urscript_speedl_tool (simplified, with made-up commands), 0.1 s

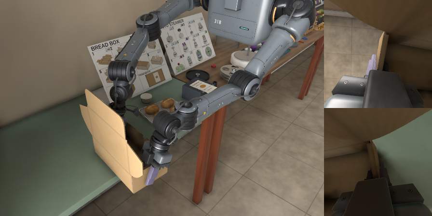R -200 697 801, -28 93 -23, -64 0 76, 14. L -38 695 611, -29 93 -24, -64 0 77, 14. Camera 1520, 1 56 83, 100 -1 0

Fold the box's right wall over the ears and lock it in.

right: speedl(in_tool([-0.067, 0.100, -0.060, 0.07, 0.01, -0.16]), a=5)
right: rq_move(225)
left: speedl(in_tool([-0.097, 0.099, -0.071, 0.03, 0.01, -0.08]), a=5)
left: rq_move(226)
